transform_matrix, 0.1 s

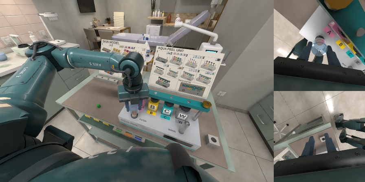R 350 -353 226, 0 0 -100, -98 18 0, 31. L 335 132 142, 0 0 -100, 51 -86 0, 43. Base. Camera 107 30 478, 68 26 -68, 36 -93 0
right matrix: -0.180 -0.984 0.001 0.350 -0.984 0.180 0.000 -0.353 0.000 -0.001 -1.000 0.226; gripper: 0.031
left matrix: 0.861 0.509 -0.001 0.335 0.509 -0.861 -0.001 0.132 -0.001 0.000 -1.000 0.142; gripper: 0.043
base: 0.000 0.000 0.000

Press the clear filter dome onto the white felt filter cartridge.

right matrix: -0.180 -0.984 0.002 0.350 -0.984 0.180 -0.001 -0.353 0.000 -0.002 -1.000 0.225
left matrix: 0.868 0.496 -0.001 0.335 0.496 -0.868 -0.001 0.132 -0.001 0.000 -1.000 0.118; gripper: 0.035
